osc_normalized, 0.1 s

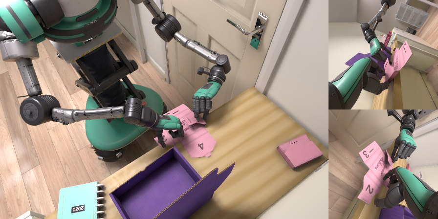R 593 -14 18, 37 -12 -92, 15 99 -7, 42, tips 15 8 124, 15 85 125, 6 44 74, -10 40 66, -22 39 60. L 601 125 30, 52 -48 -71, 12 86 -50, 9, tips 15 -30 124, 15 -63 126, 6 -44 74, -10 -40 66, -22 -39 59. Base. Camera 909 -230 792, -47 30 -83, 64 77 -9

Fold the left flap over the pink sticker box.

[0.000, 0.000, 0.000, 0.000, 0.000, 0.000, 0.19, 0.000, 0.000, 0.000, 0.000, 0.000, 0.000, 0.000, 0.000, 0.000, 0.000, 0.000, 0.000, 0.000, 0.000, 0.000, 0.002, -0.021, -0.009, 0.103, -0.015, 0.003, 0.82, 0.000, 0.000, 0.000, 0.000, 0.000, 0.000, 0.000, 0.000, 0.000, 0.000, 0.000, 0.000, 0.000, 0.000, 0.000, 0.000, 0.000, 0.000]
